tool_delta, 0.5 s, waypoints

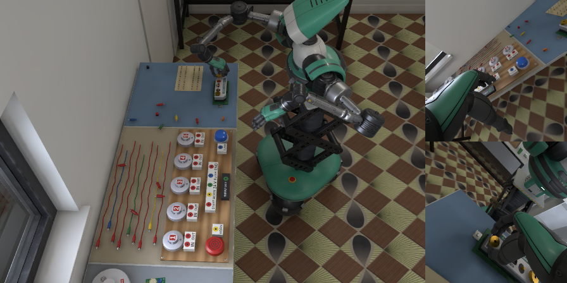R -19 1495 1726, 0 100 1, 99 0 12, 30, tips 15 25 124, 24 69 125, 7 70 125, -10 40 65, -22 39 60. L 191 1318 1192, 0 100 0, 100 0 -5, 96, tips 15 12 123, 21 -106 124, 4 -106 125, -13 -107 122, -28 -104 102. Base. Camera 1563, -3 77 64, 100 4 0

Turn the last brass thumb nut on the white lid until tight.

R500500501500500505476t500508499i499497500m499494499r500500500l500500500 L500500500 B500500500
